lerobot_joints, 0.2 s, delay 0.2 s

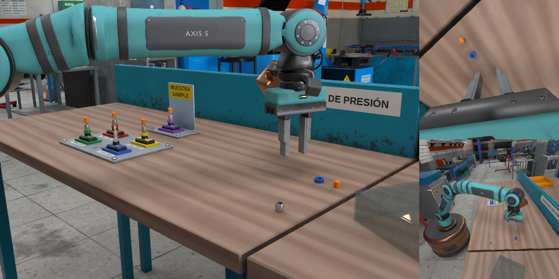R joints 11 39 52 0 89 -101, 1006 -175 63, 0 0 -100, -100 0 0, 32. Camera 543 -873 296, 36 90 -25, 92 -38 -2
{"j1.pos": 10.5, "j2.pos": 38.9, "j3.pos": 51.7, "j4.pos": 0.1, "j5.pos": 89.3, "j6.pos": -100.6, "grip.pos": 29}

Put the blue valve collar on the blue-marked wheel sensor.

{"j1.pos": 12.4, "j2.pos": 44.7, "j3.pos": 43.0, "j4.pos": 0.3, "j5.pos": 92.1, "j6.pos": -104.2, "grip.pos": 29}
